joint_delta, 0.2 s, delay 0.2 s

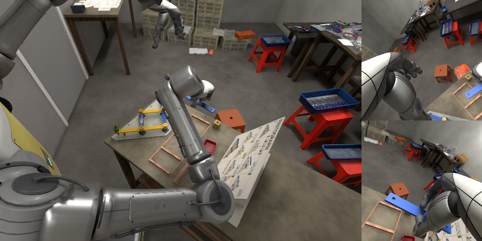R joints 51 42 -38 120 36 -94 63, 669 -156 295, 9 9 -99, 100 1 9, 5, tips 17 36 123, 19 67 123, 7 49 68, -11 47 60. L joints 111 42 -70 80 -99 89 -117, 643 -11 517, 0 0 -100, -100 0 0, 104, tips 9 10 133, 25 -112 135, 6 -113 135, -11 -113 131. Torso joints 722. Base. Camera 203 -489 822, 48 45 -75, 70 -71 3

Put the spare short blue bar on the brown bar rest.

R500500500498500501499495t499508498i501492496m500500500r500500500 L499499500498500499499500 B488596418
